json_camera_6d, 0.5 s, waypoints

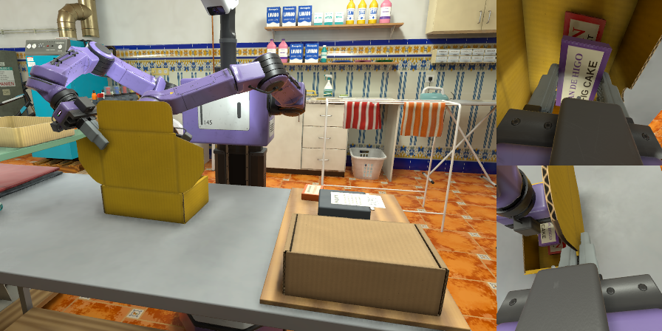R -363 -59 831, 69 73 1, -26 26 -93, 7. L -250 50 927, 1 96 28, 27 -27 93, 54. Base. Camera 1166, 0 -96 -27
{"right": {"position": [-0.363, -0.059, 0.831], "rotation": [0.677, -0.635, -0.372, -0.264, 0.262, -0.928], "gripper": 0.007}, "left": {"position": [-0.250, 0.050, 0.927], "rotation": [-0.963, -0.066, 0.260, 0.268, -0.268, 0.925], "gripper": 0.054}, "base": [0.000, 0.000, 0.000]}

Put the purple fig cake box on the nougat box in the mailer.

{"right": {"position": [-0.362, -0.059, 0.831], "rotation": [0.679, -0.629, -0.378, -0.269, 0.266, -0.926], "gripper": 0.000}, "left": {"position": [-0.249, 0.083, 0.934], "rotation": [-0.966, -0.070, 0.250, 0.259, -0.260, 0.930], "gripper": 0.070}, "base": [0.000, 0.000, 0.000]}
